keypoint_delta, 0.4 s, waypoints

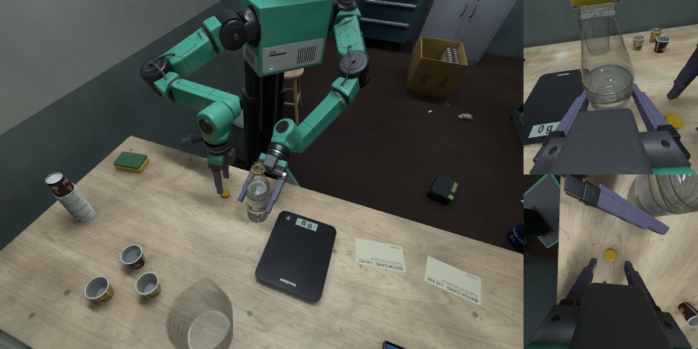R -108 619 525, 0 100 0, -19 0 -98, 52. L -11 603 438, -40 43 -81, -90 0 45, 73. Camera 681, 1 74 67, 100 -1 0

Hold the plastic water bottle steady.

R500500500500500500500500500 L500501500505498497494498502
